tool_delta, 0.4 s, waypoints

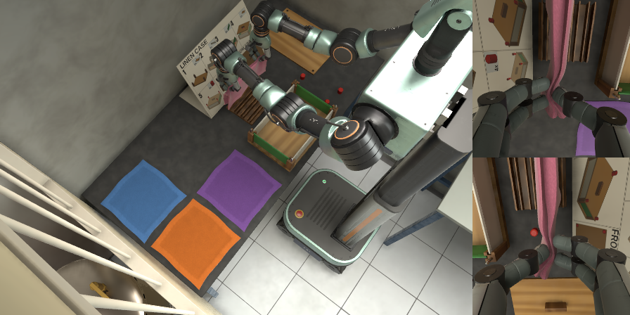R 59 1349 982, -3 100 -5, -78 0 63, 3, tips 0 -10 143, 12 10 144, -12 11 144. L -58 1350 845, 4 100 5, 78 0 -63, 1, tips 0 9 143, 12 -10 145, -12 -9 145. Base. Camera 2368, -2 93 38, 100 2 0

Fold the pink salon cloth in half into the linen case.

R492467514505516500497t500520489i500485494m500485494 L505536514495516501499t500480489i500515493m500516493 B500500500
